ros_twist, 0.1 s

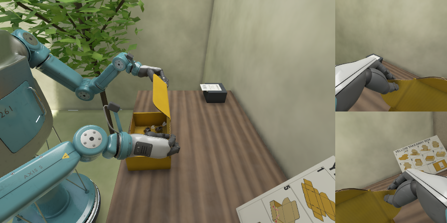R 680 -137 200, 46 74 -50, 85 -53 0, 1, tips 15 36 124, 21 50 125, 4 55 125. L 664 179 200, 52 -69 -50, -80 -60 0, 1, tips 15 -36 126, 21 -49 125, 4 -54 125. Base. Camera 661 -483 562, 2 80 -60, 100 -2 1

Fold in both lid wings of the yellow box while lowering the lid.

right_twist: {linear: {x: -0.071, y: 0.007, z: -0.007}, angular: {x: -0.04, y: 0.02, z: -0.30}}
right_gripper: {position: 0.000}
right_thumb: {thumb_x: 0.000, thumb_y: 0.000, thumb_z: 0.000}
right_index: {index_x: 0.000, index_y: 0.000, index_z: 0.000}
right_middle: {middle_x: 0.000, middle_y: 0.000, middle_z: 0.000}
left_twist: {linear: {x: -0.066, y: -0.009, z: -0.011}, angular: {x: 0.02, y: 0.00, z: 0.28}}
left_gripper: {position: 0.000}
left_thumb: {thumb_x: 0.000, thumb_y: 0.000, thumb_z: 0.000}
left_index: {index_x: 0.000, index_y: 0.000, index_z: 0.000}
left_middle: {middle_x: 0.000, middle_y: 0.000, middle_z: 0.000}
cmd_vel: {linear: {x: 0.000, y: 0.000}, angular: {z: 0.00}}
